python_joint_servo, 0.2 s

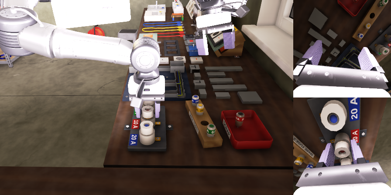R joints 80 2 -97 72 -97 80 -89, 542 75 63, 0 0 -100, -34 -94 0, 43. L joints 51 64 -44 126 -115 98 60, 460 332 188, 32 5 -95, 16 -99 0, 94. Torso joints 303. Base. Camera 1066 -76 454, -81 23 -53, 30 95 -4
right.servo_j([1.402, 0.039, -1.688, 1.261, -1.697, 1.404, -1.551])
right.gripper.move(0.043)
left.servo_j([0.886, 1.109, -0.775, 2.200, -2.009, 1.713, 1.044])
left.gripper.move(0.094)
torso.move(0.303)
base.move(0.000, 0.000, 0.000)

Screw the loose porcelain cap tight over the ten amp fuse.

right.servo_j([1.413, 0.039, -1.704, 1.263, -1.683, 1.392, -2.003])
